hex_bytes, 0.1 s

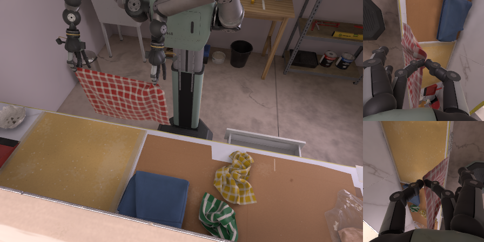R -524 739 897, -11 88 -46, 20 47 86, 0, tips 0 -8 145, 23 77 145, 0 7 148, -23 84 143. L -118 735 800, -10 91 -41, -20 -42 -89, 0, tips 0 11 143, 23 -78 145, 0 -2 146, -23 -78 145. Base. Camera 1979, 0 79 61, 100 -1 0

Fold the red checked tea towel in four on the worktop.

7FE8638287F67F77F5FF78008008008008008008008008008008008007FF79B81F800800800FFF800800800800800800800800800800800800800800800
